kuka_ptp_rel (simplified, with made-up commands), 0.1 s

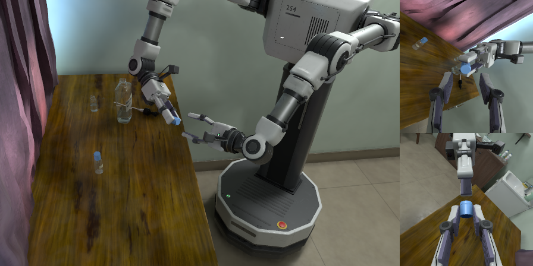R joints 114 15 87 85 -62 -7, 666 -170 269, 35 87 -36, 83 -11 55, 22. L joints 99 -13 54 94 -78 100, 670 -100 279, -3 -99 -14, -56 -10 82, 46. Torso joints 730. Camera 1374 354 906, -68 -41 -61, -56 82 8

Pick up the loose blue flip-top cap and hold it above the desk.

R: GRIP(16.8)
